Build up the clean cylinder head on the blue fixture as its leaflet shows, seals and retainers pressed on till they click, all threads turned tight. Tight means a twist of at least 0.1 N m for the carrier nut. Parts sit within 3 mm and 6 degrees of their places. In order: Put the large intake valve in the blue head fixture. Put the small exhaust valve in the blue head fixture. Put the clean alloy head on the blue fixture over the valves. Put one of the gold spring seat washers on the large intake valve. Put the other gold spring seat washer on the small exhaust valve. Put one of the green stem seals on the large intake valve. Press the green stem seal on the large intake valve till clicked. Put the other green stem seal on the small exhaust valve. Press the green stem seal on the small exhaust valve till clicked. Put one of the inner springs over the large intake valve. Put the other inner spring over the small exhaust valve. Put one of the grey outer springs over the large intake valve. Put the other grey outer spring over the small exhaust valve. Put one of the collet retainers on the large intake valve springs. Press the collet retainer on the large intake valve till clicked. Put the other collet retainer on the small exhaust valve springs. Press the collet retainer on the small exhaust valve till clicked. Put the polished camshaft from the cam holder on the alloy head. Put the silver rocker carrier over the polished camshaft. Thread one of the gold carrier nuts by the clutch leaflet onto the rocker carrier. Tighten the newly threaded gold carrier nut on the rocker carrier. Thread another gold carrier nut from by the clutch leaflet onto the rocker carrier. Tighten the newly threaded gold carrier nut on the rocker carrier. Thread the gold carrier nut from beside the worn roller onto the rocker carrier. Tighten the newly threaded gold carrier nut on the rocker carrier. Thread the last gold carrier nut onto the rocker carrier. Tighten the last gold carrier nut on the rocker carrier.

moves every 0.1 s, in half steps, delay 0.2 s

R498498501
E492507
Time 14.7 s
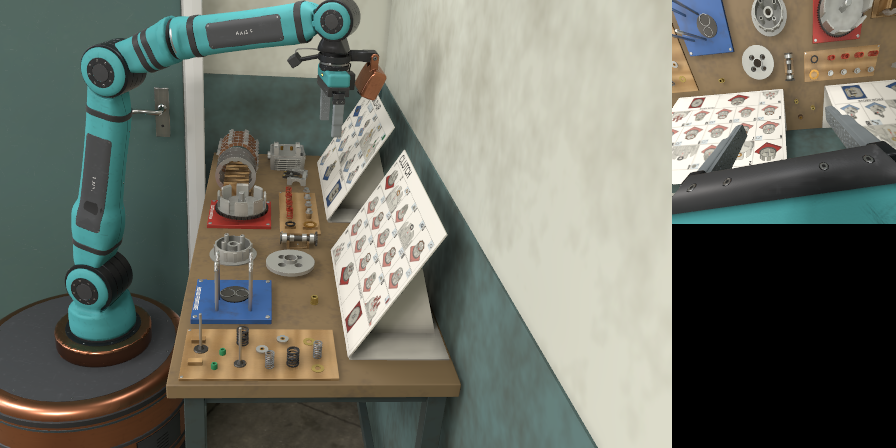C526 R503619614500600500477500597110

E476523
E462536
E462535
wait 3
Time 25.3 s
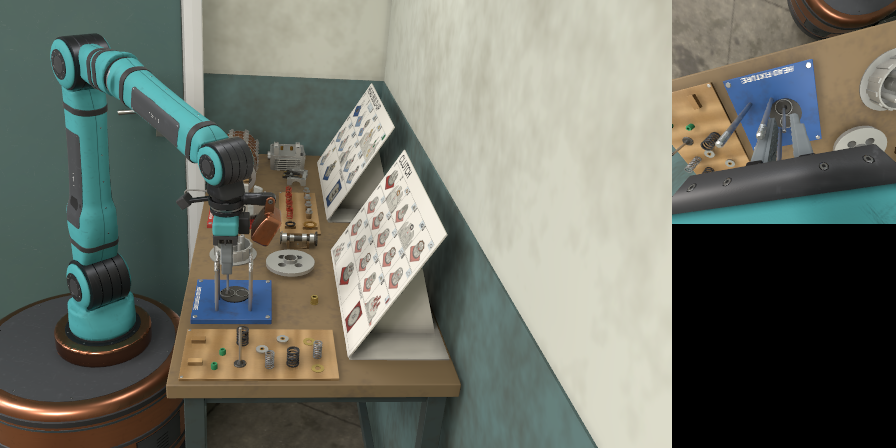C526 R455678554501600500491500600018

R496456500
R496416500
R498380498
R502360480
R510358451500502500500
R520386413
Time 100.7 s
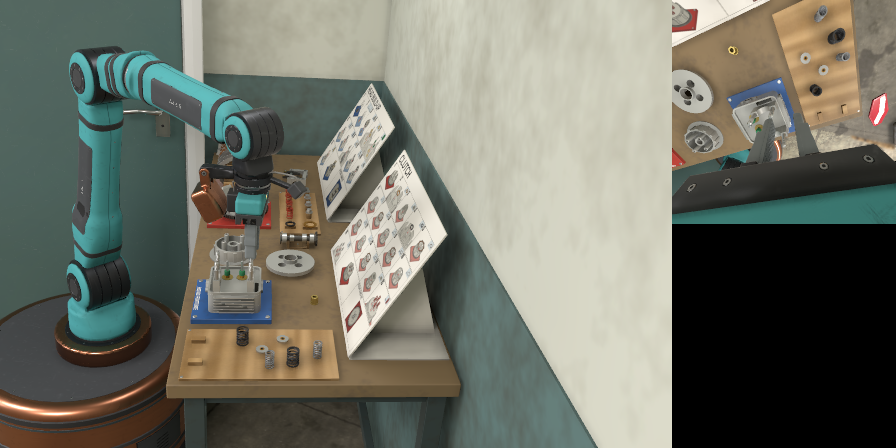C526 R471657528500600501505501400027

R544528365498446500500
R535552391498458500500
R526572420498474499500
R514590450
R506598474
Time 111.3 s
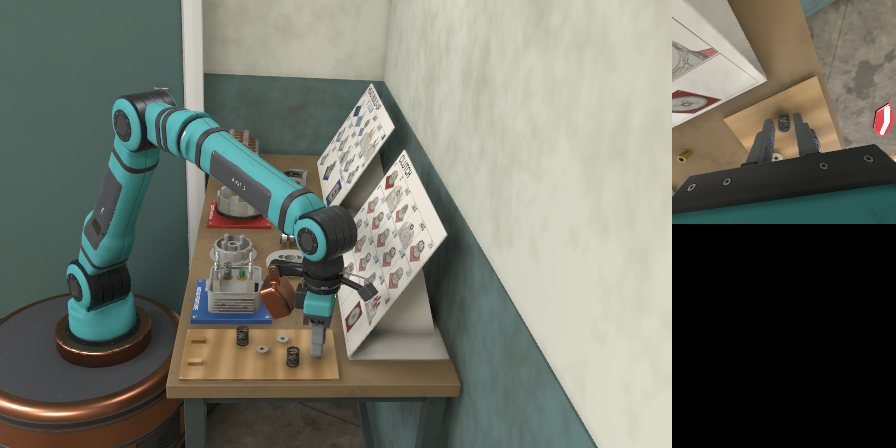C526 R503690508500600500488500401027

hold
hold
R498480502
R498450502500500498497
R496408502
R495368505
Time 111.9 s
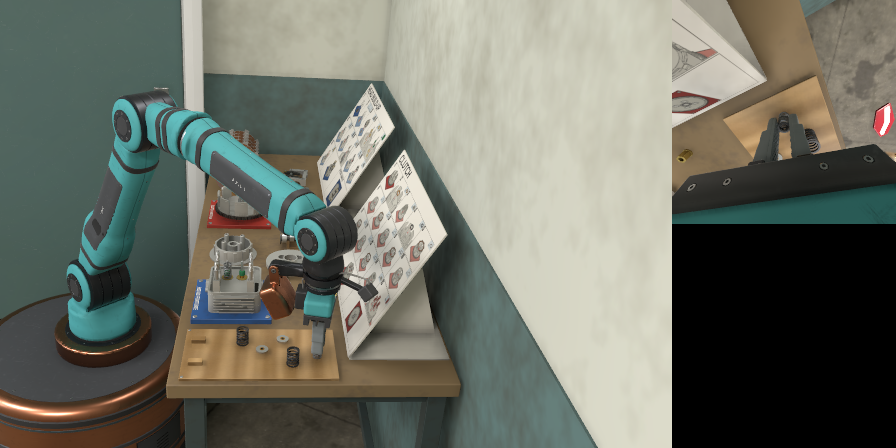C526 R503689508500600500488500401015

R484346516
R464346539500502500500
R438372570500504500500
R412412600500508500500
R395452621500510500500
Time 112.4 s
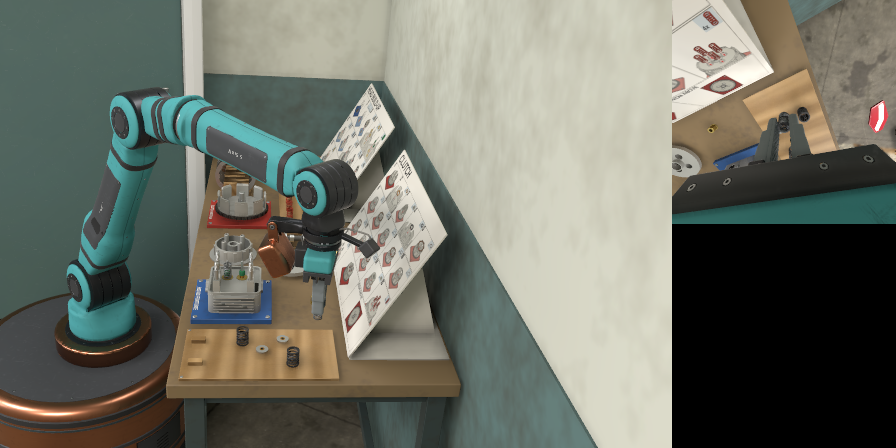C526 R500663511500600500487500401015

R385478630500512500500
R383492632502512502500
R383496632502512502500
R389504628502510502500
R396514618500510500500
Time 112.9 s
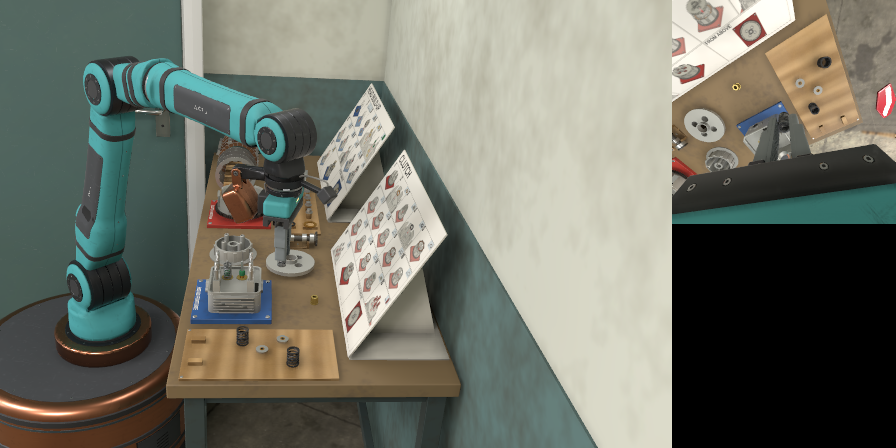C526 R479655535500600500480500402015

R417528593500508500500
R448540558
R476538527
R492526508
hold
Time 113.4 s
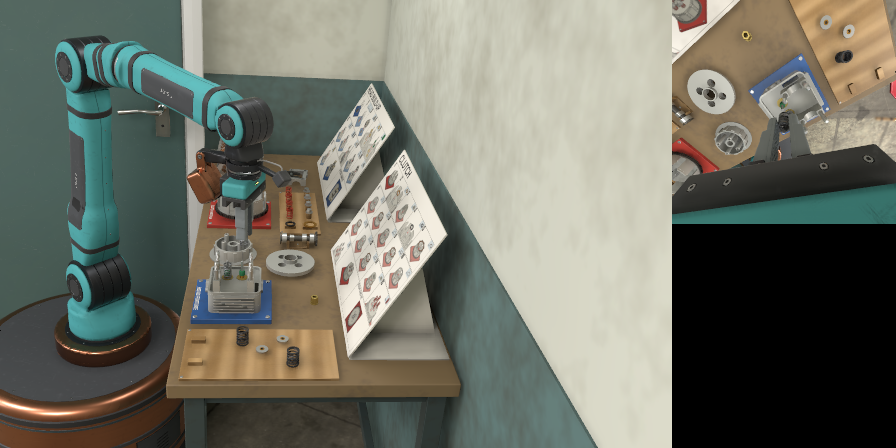C526 R462660554500600500474500403015

R496500501
hold
hold
hold
hold
R500510500
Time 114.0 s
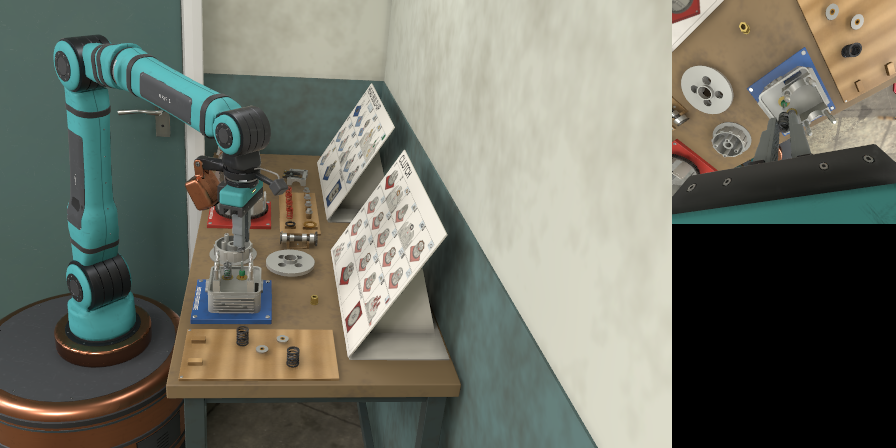C526 R462663555500600500474500403015

R502522499
R502532499
R502536499
R500536500
R498536501
R499536502
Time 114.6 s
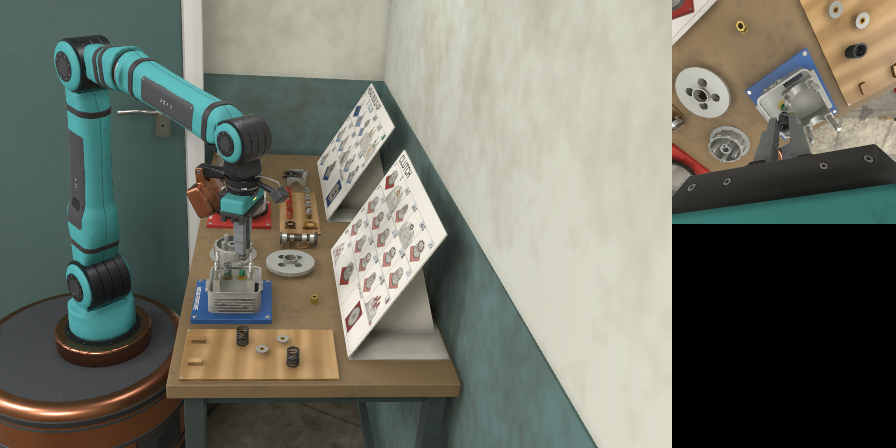C526 R462668554500600500474500403015

R497534503
R499532502
R496528501
R498518501
hold
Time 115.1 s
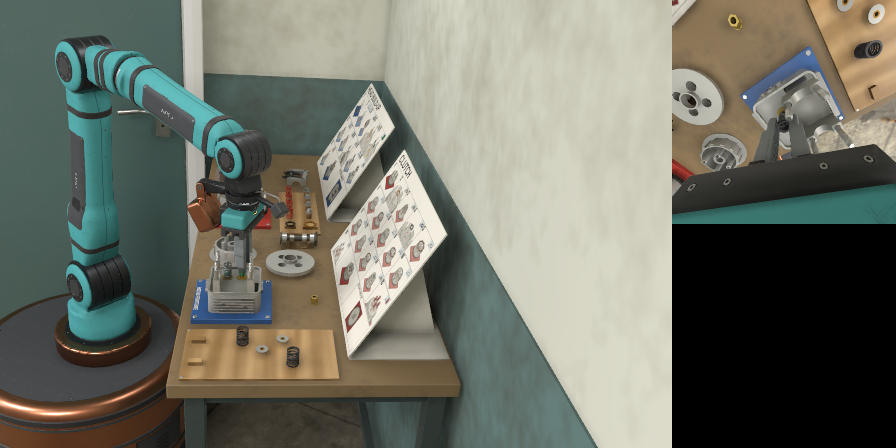C526 R462676555500600500474500403015

hold
hold
R497498503500500500518
hold
hold
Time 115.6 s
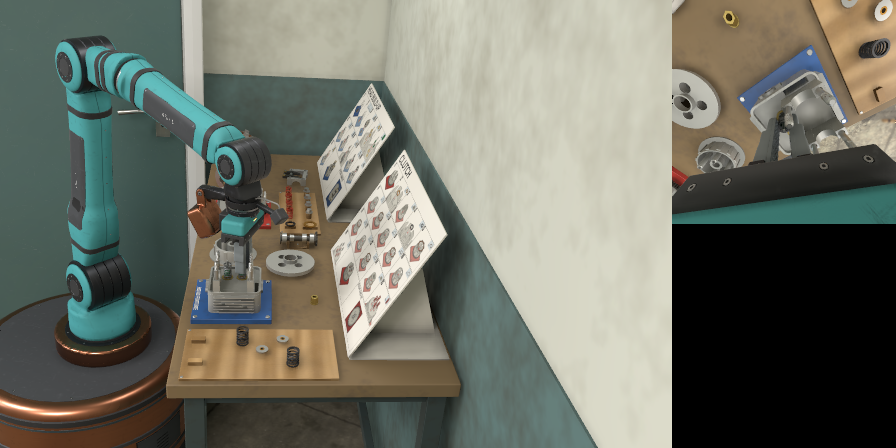C526 R462678554500600500474500403015

hold
R498492501
R498470501
R499438498
R500400485
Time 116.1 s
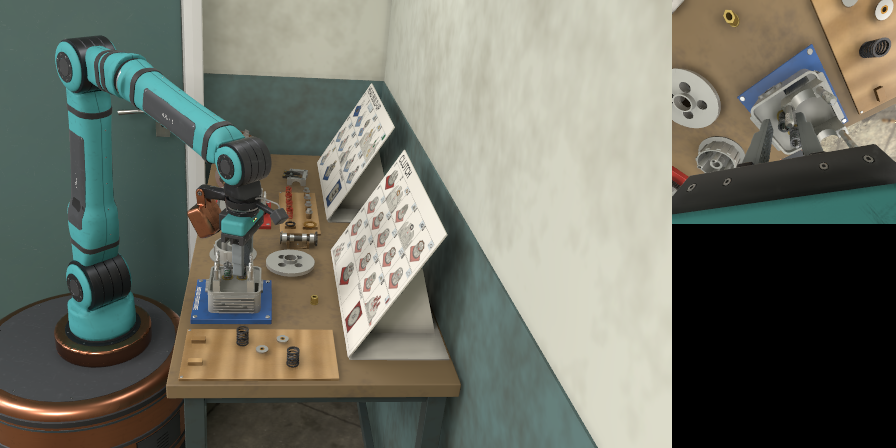C526 R462677555500600500474500403033

R501378467500494500500
R506386430500472500500
R510412396500444500500
R515450367500424500500
R514484355500418500500
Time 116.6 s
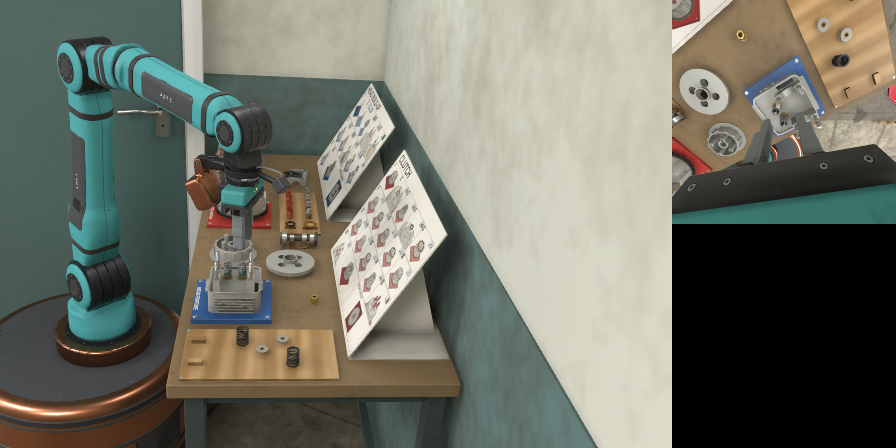C526 R463657546500600500486500401033

R512516364500422500500
R510540384500434500500
R507566416498454500500
R505586441
R502600467
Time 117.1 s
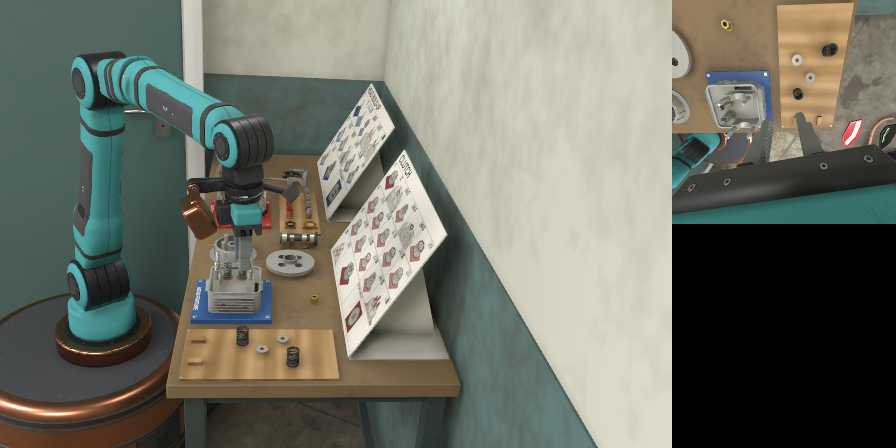C526 R466659520500600501535501406033

R500602485
R498588495
R497568501
R497540501
hold
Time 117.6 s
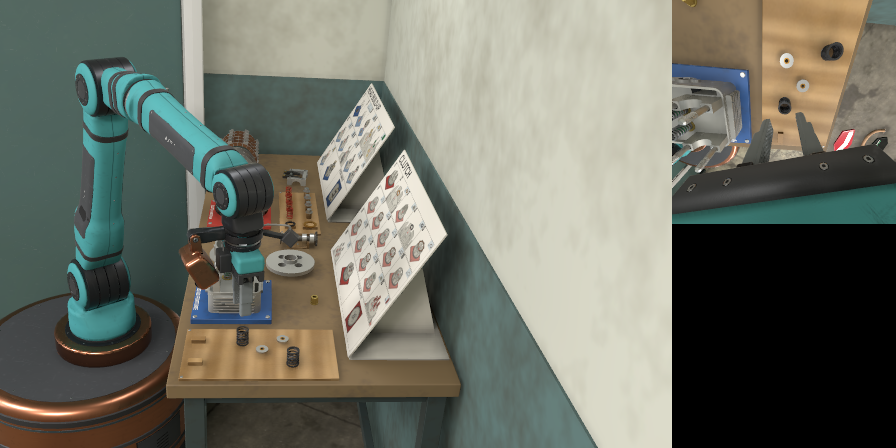C526 R467678515500600500539500408033

hold
hold
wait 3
R500518500
R500538500
R500552500
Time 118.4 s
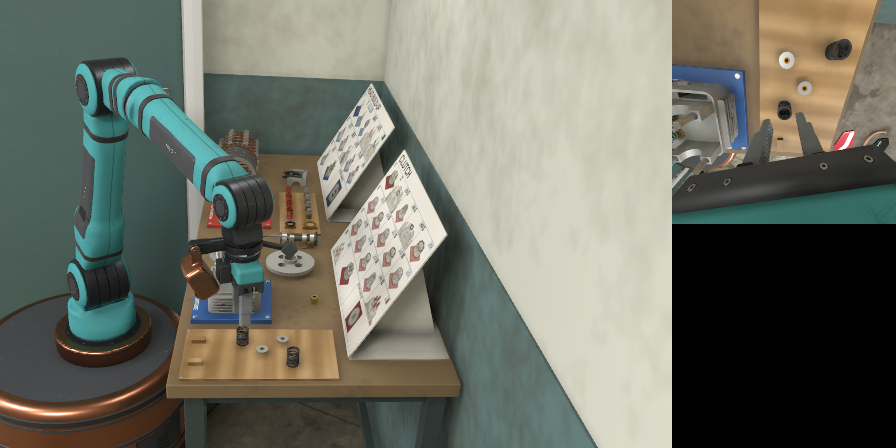C526 R467681515500600500539500408033

R500548500
R499528502
R499512502
hold
R497498501
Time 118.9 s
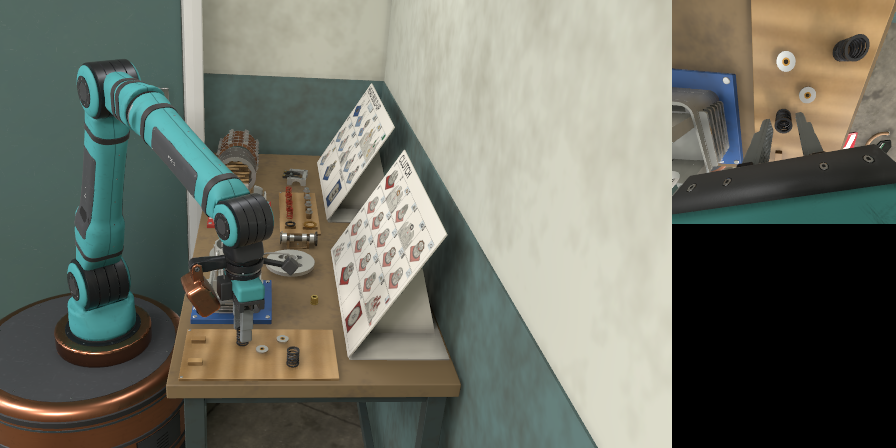C526 R467690515500600500539500408033

hold
hold
R497496501500500500486
hold
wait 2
R497482501
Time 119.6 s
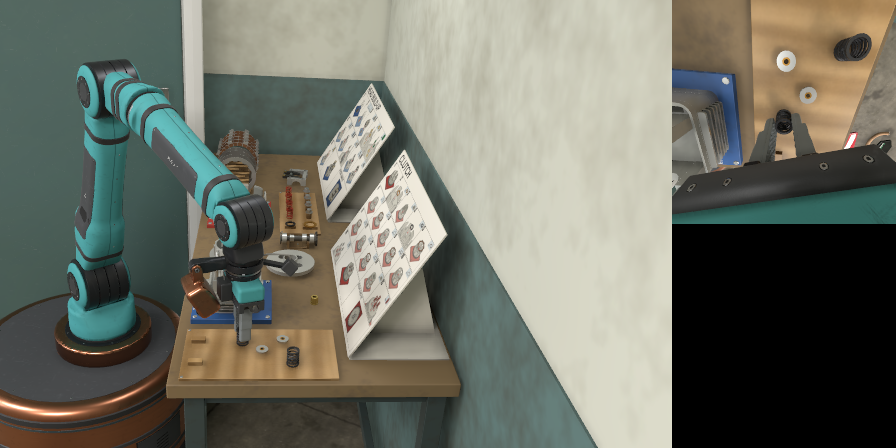C526 R467690515500600500539500408022

R497456501500500500496
R497418501
R498380504
R494358515
R487352536
R476372568500498500500
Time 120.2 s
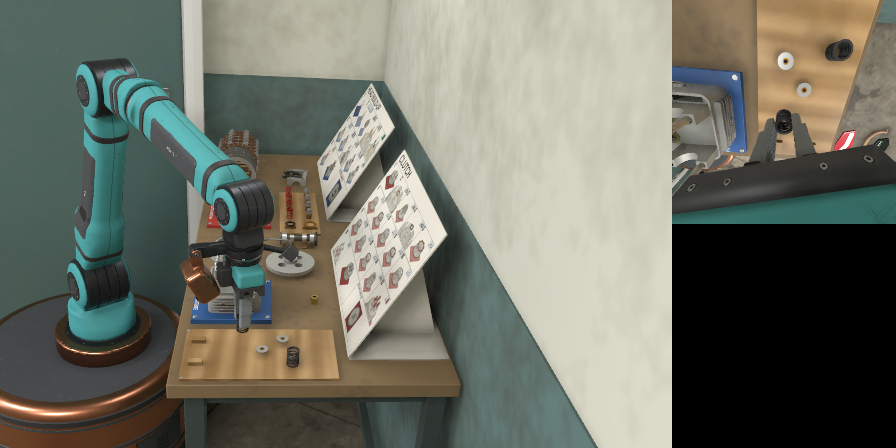C526 R467677515500600500539500408022

R463404604
R452442632500496500500
R447472647
R450494644503496499500
R455516631503496499500
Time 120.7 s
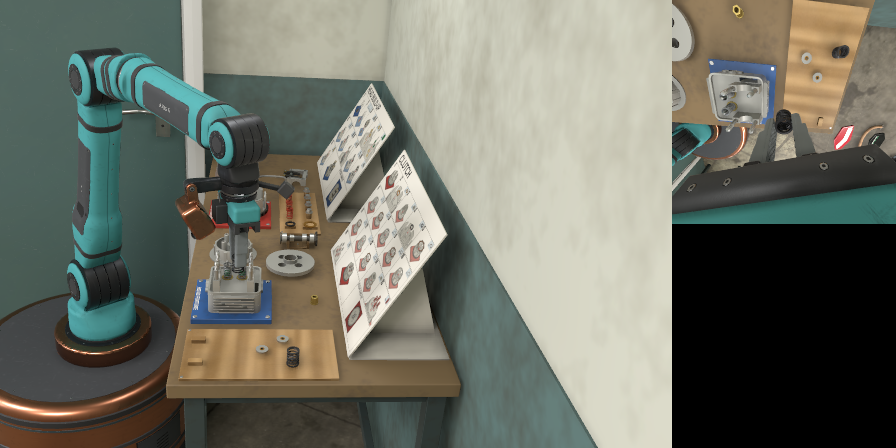C526 R461656532500600499540500408022

R465532598
R477542560
R488536525500498500500
R496524509
hold
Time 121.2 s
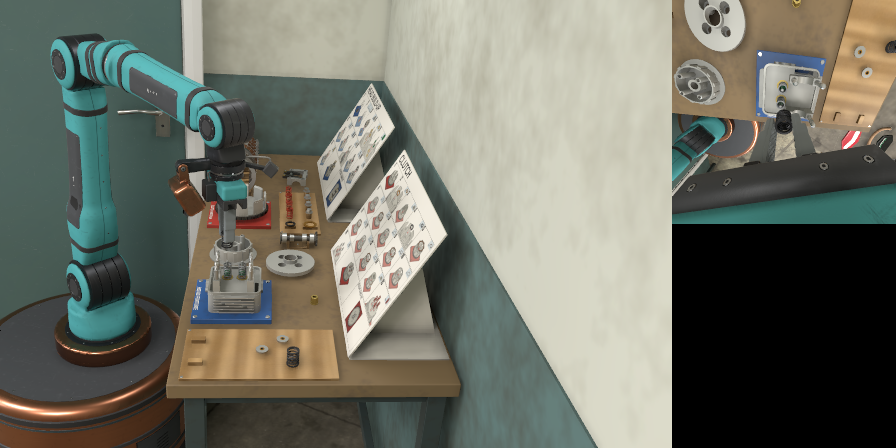C526 R454661554500600500542500409022

R497500501500500500500
hold
hold
hold
hold
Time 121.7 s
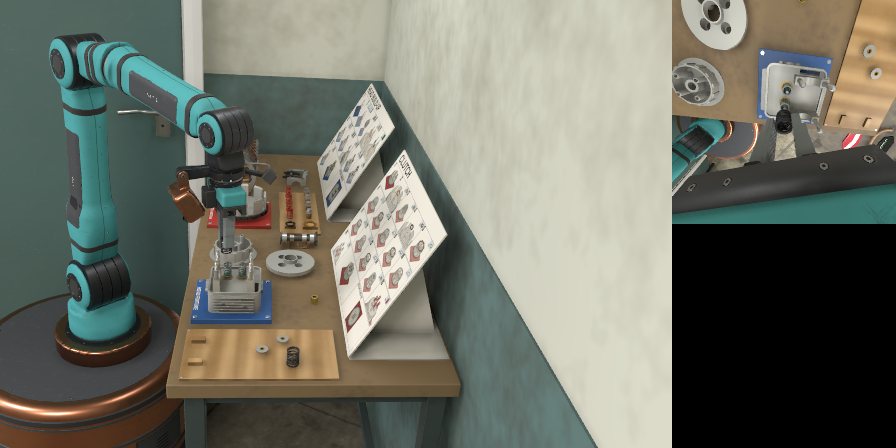C526 R454663554500600500542500409022

R499510502
R501522503
R501534503
R501534503
R499530502
R499524502
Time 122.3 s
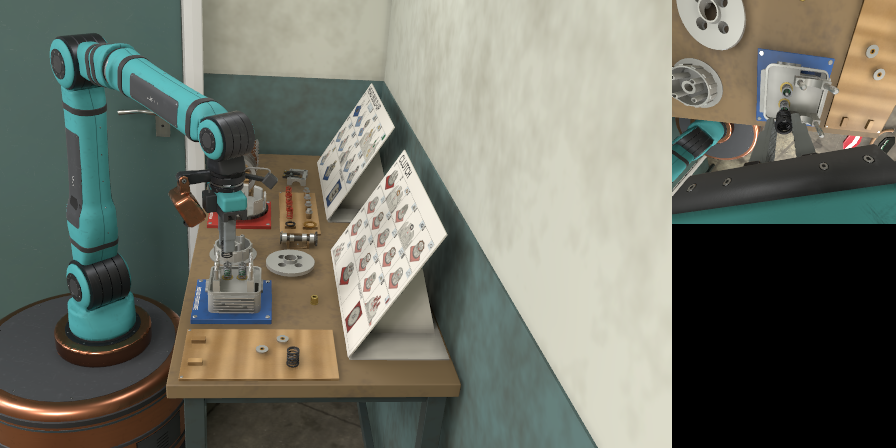C526 R455667554500600500542500409022

hold
R497506501
R497500501
hold
hold
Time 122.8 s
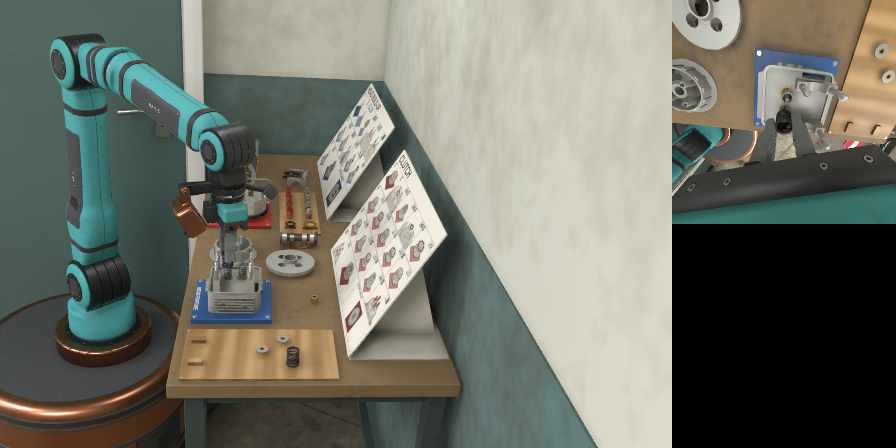C526 R455671554500600500542500409022

R497512501
R497528501
R497538501
R499534502
R499520502
R499508502498500499500
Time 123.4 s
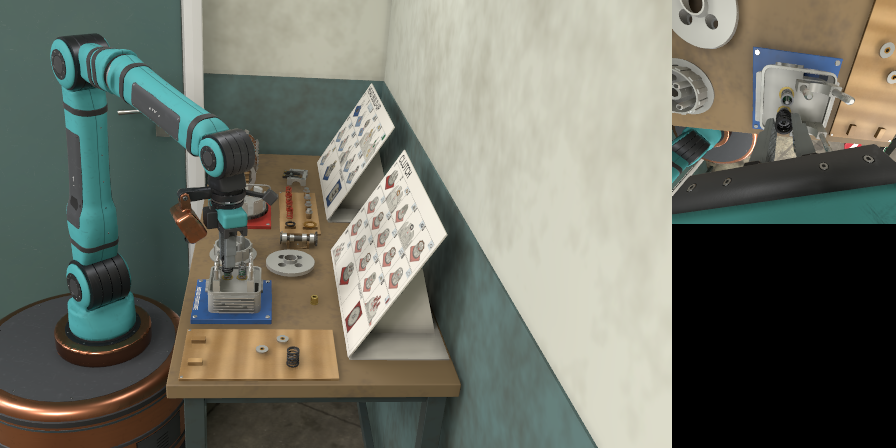C526 R455676554500600500542500409022

hold
R496498503
hold
hold
R497498501500500500511
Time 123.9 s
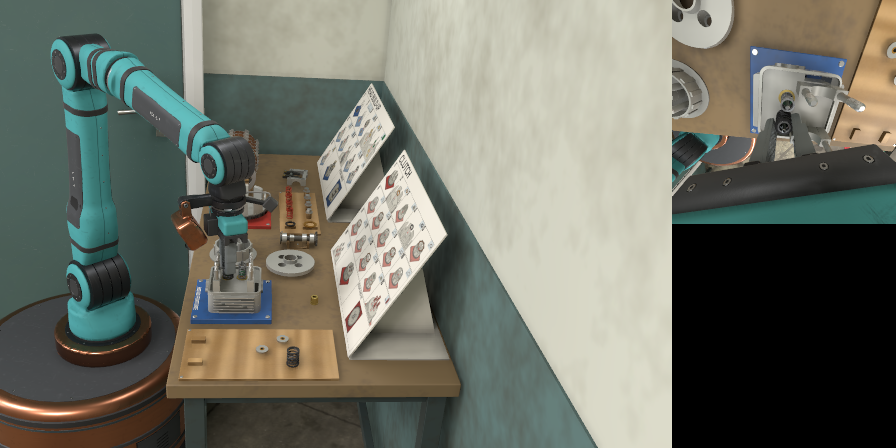C526 R455678554500600500542500409022

hold
hold
hold
R497480501
R500450500
R510418483500506500500
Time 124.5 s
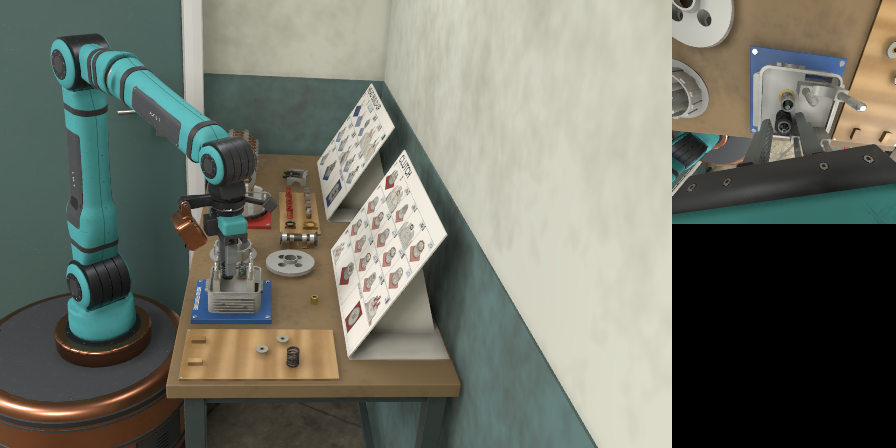C526 R455678554500600500542500409033

R530396455500514500500
R555406420500524500500
R577436388500534500500
R591468368500542500500
R597490358500544500500
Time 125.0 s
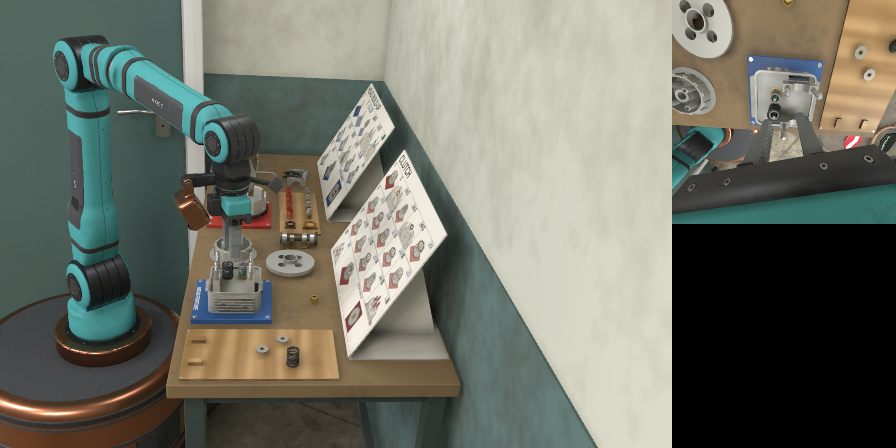C526 R460662546500600500535500406033

R598498355500546500500
R600504355500546500500
R592518366500544498500
R581540384500540498500
R561566411498530498500
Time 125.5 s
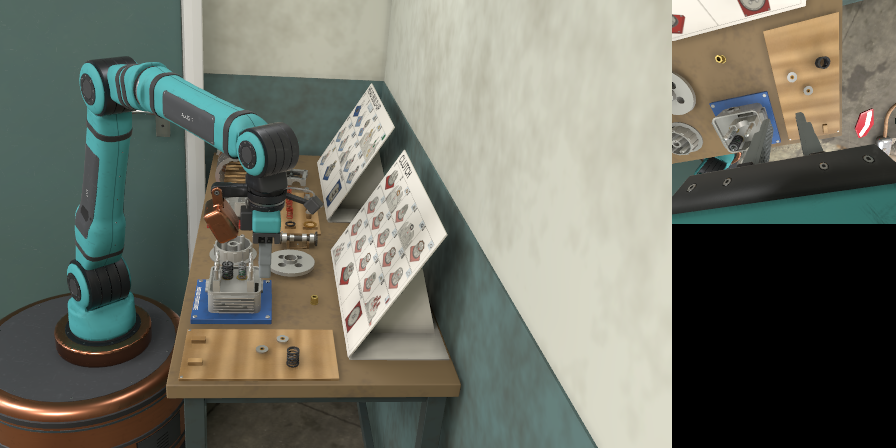C526 R480660518499600500505500400033

R542590438
R523594466498508500500
R508582485
R502556496
R498530500
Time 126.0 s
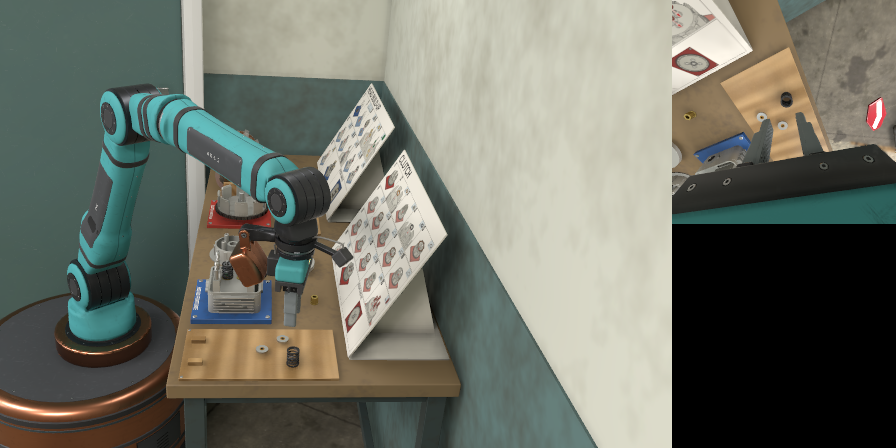C526 R491675502499600500488500401033

R498512500
hold
hold
hold
hold
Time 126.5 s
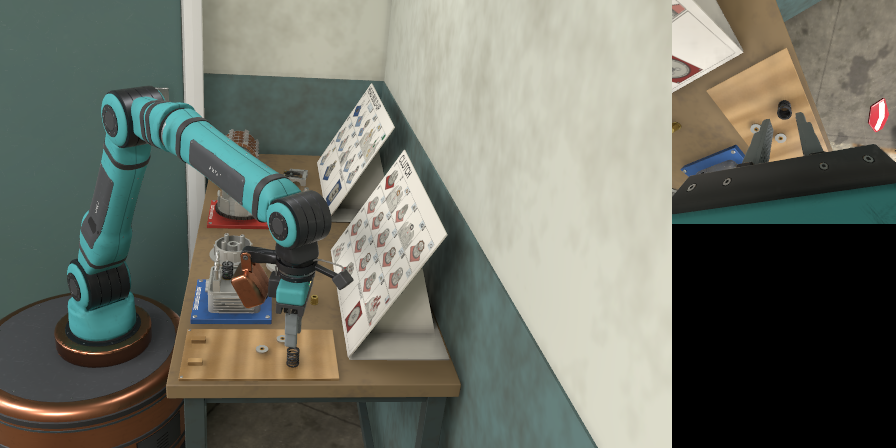C526 R491681502499600500488500401033

hold
R498518500500500498500
R500538498
R500550498
R500546500
R498528502
R498512502
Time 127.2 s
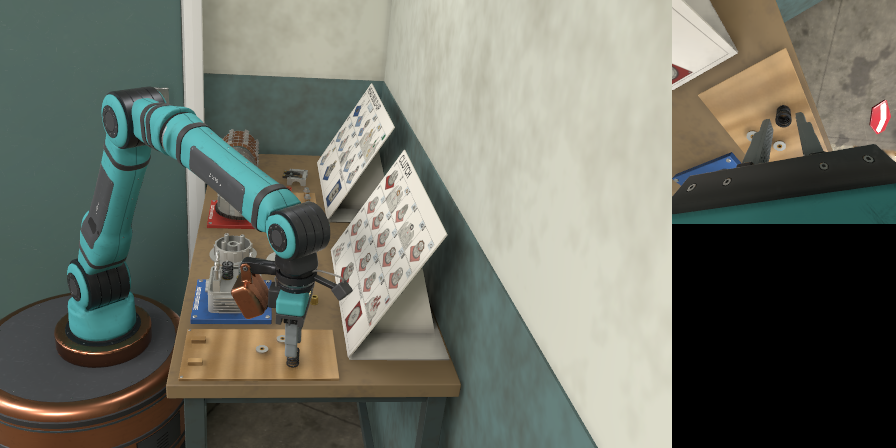C526 R492688501500600500488500401033

hold
hold
hold
R498498502500500500486
hold
hold
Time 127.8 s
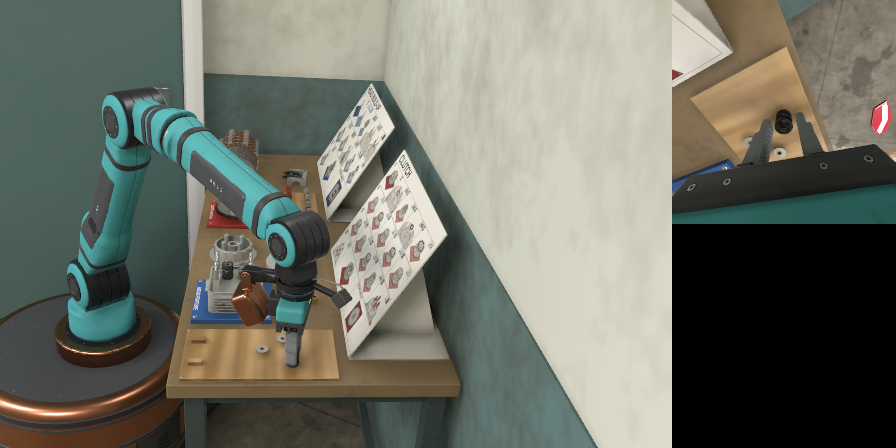C526 R492690501500600500488500401033

hold
R498480500
R498452500500500500496
R496410500
R494370503
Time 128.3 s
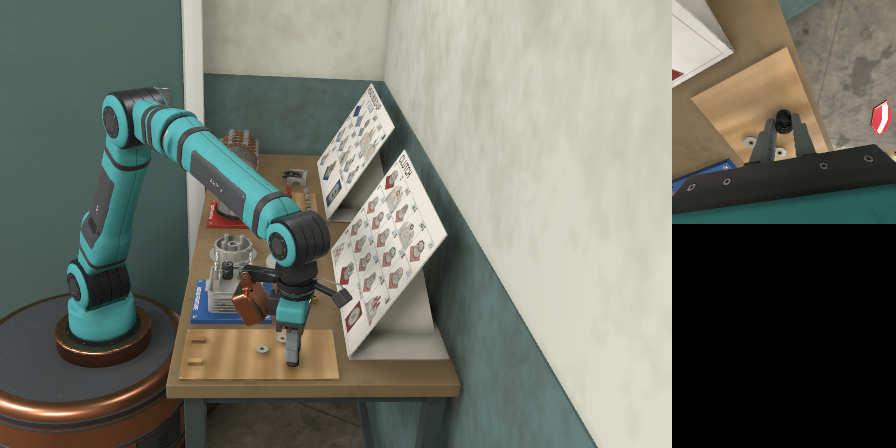C526 R492688501500600500488500401022

R486348518500502498500
R473346544
R455372578500506500500
R436410613500508500500
R423452635500510502500
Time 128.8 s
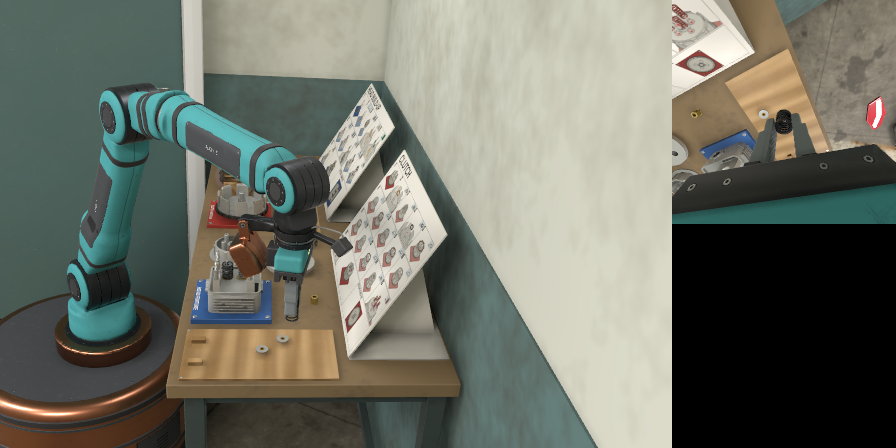C526 R489661507501600500487500401022

R415478648502512500500
R413490652502512500500
R412496652502512500500
R415504646500510502500
R423514634500508502500
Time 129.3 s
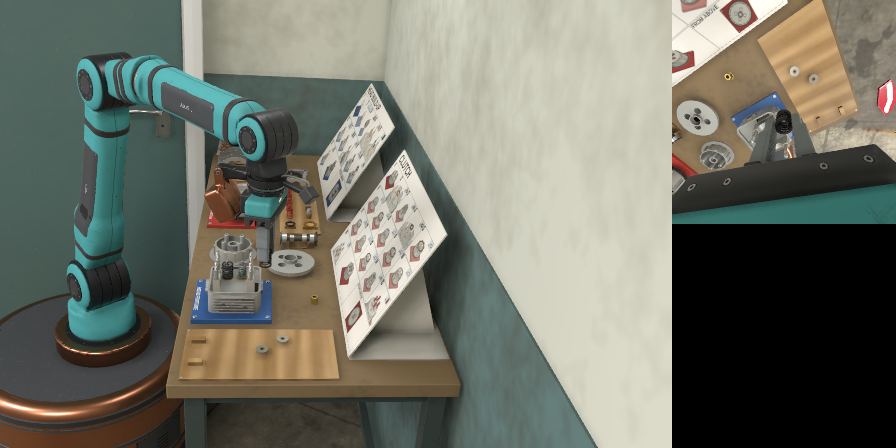C526 R472655535501600500479500402022

R440528604500506502500
R462540563
R483540529502502500500
hold
hold
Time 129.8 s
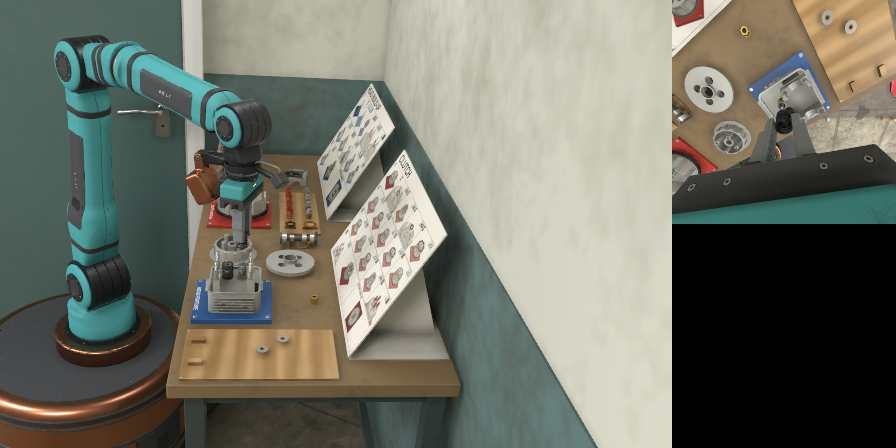C526 R462661554500600500475500403022

hold
hold
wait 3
R500510500
R501524502
R502534501498500501500
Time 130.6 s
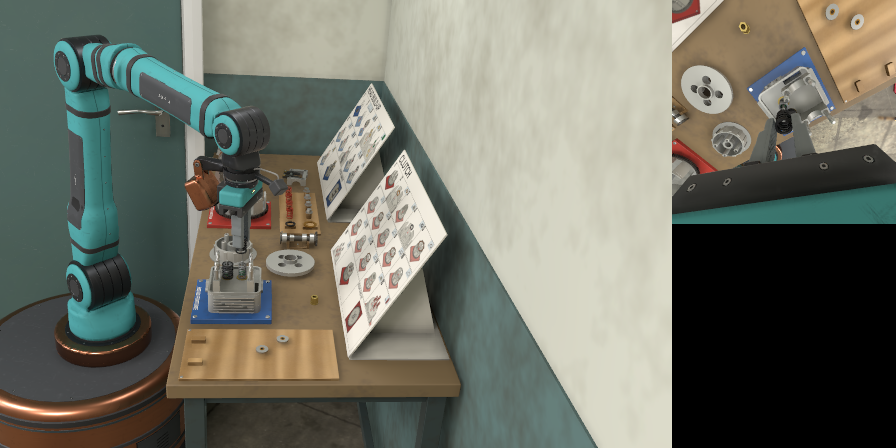C526 R462663555500600500474500403022

R501536502
R500530500
R498524501
R498514501
hold
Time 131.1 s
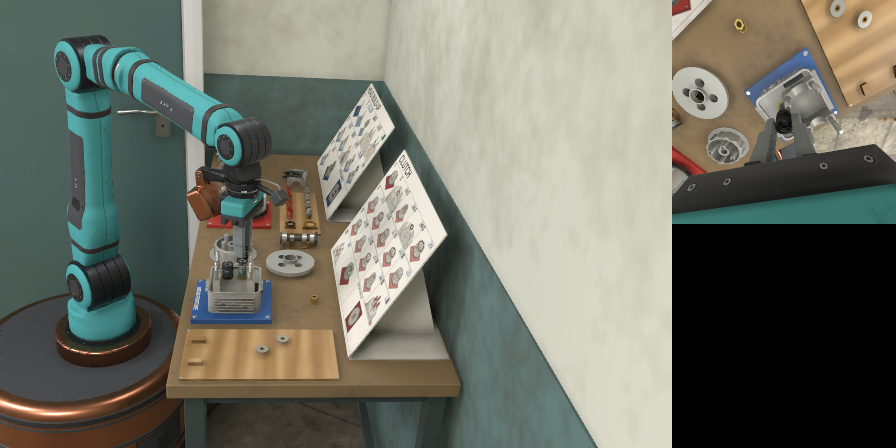C526 R462670554500600500474500403022

hold
hold
R498514501
R499528502
R499538502
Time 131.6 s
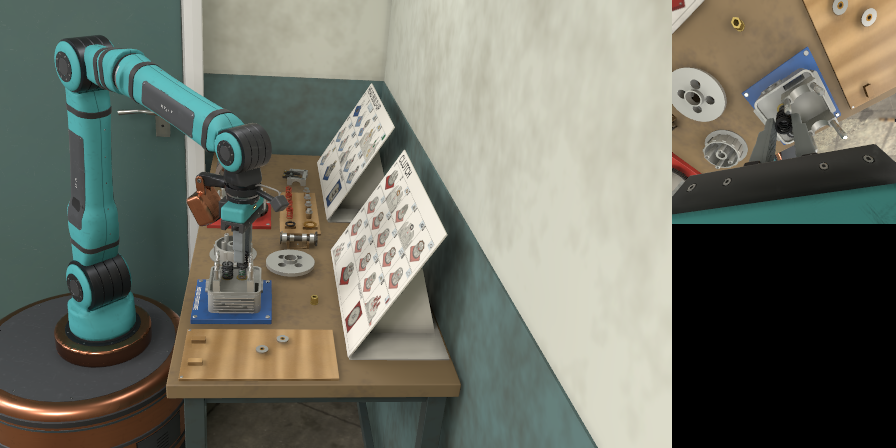C526 R462671554500600500474500403022

R497534503
R496520501
hold
hold
hold
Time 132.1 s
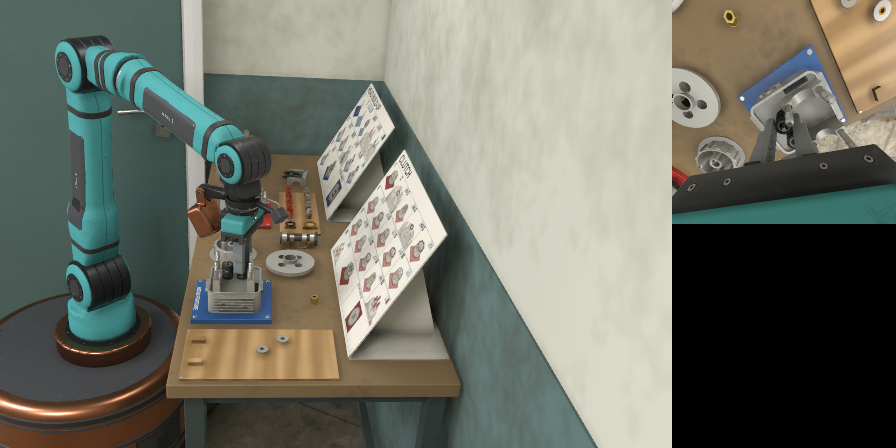C526 R462678554500600500474500403022

R499498502
R499498502500500500510
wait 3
R496494501
R498470501
R499440498
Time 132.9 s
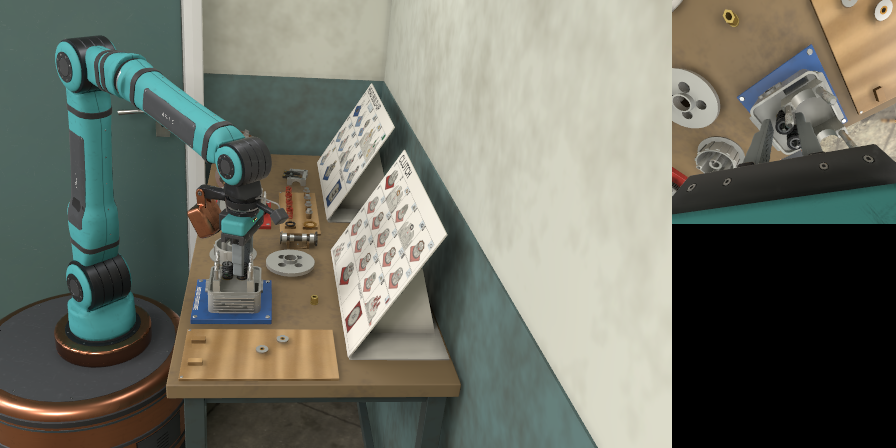C526 R462678555500600500474500403032

R505402488
R516380473500496500500
R535386443500476500500
R554410416500452500500
R571446389502434500500
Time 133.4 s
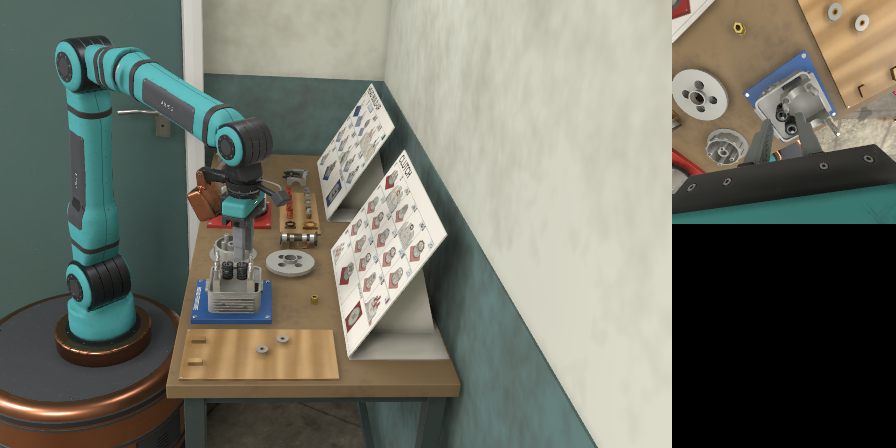C526 R464663552500600500475500403032

R578476376502426500500
R577504377500426500500
R569528387500430500500
R556552409498446500500
R540572432498466500500
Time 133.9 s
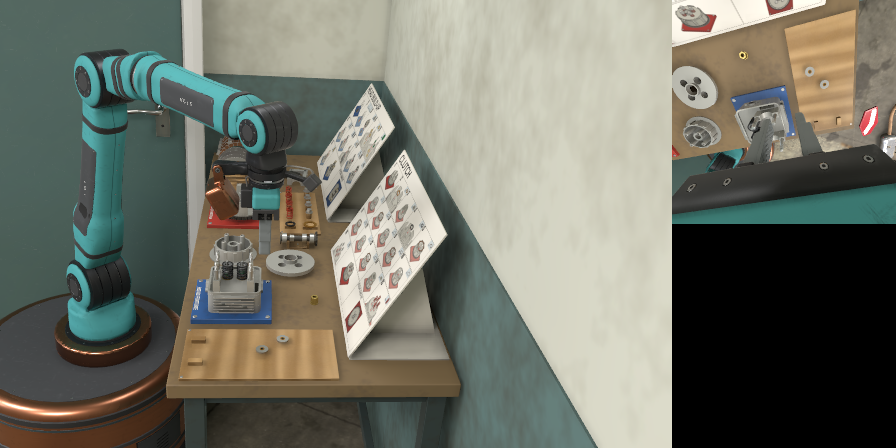C526 R478655530499600501520501402032

R525588458
R513600477
R504606491
R501604498
R497586501
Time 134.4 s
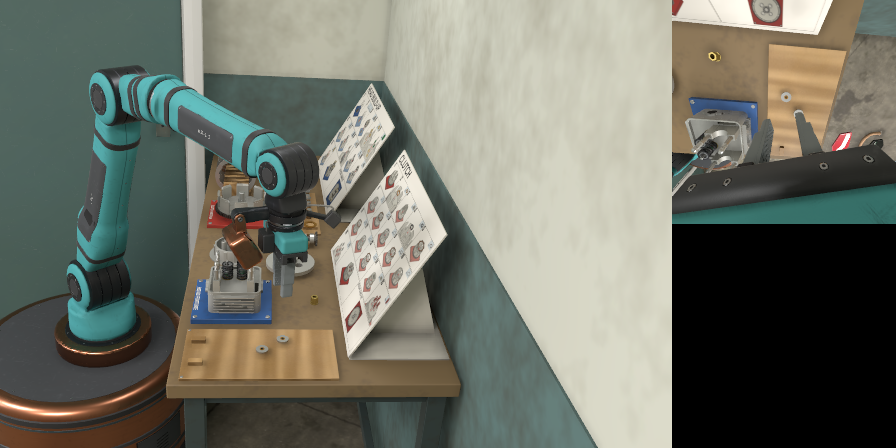C526 R485671518499600500539500408032

R497564501
R497536501
hold
hold
hold
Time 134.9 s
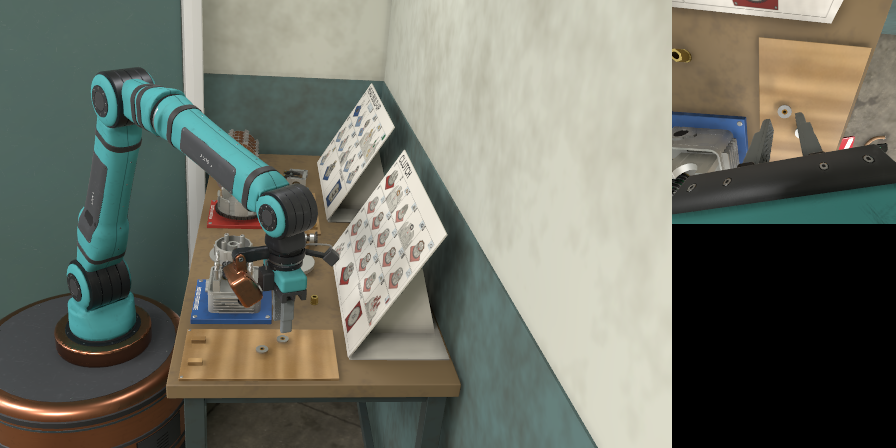C526 R485686518499600500539500408032

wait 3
R500514500501498498500
R502530501
R502540501
R499536502
R497522501
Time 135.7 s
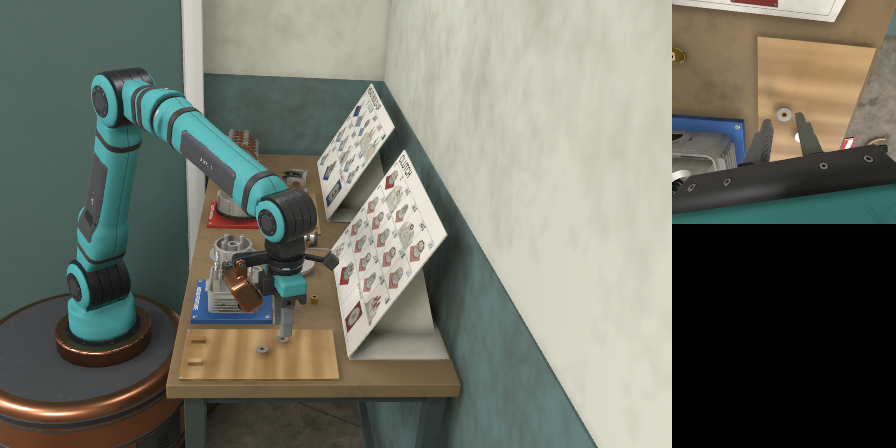C526 R486689518500600500540500408032

hold
hold
hold
hold
R499498502500500500468
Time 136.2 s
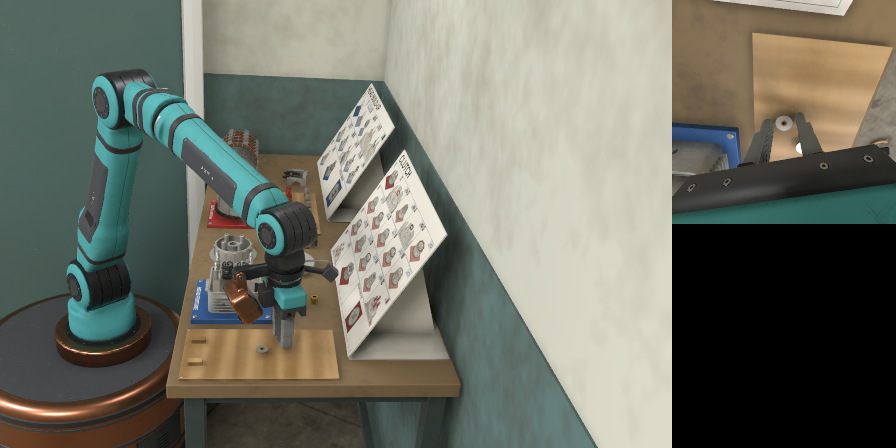C526 R486694518500600500540500408032

hold
hold
R497496501
R497480501
R497450501
R497408501
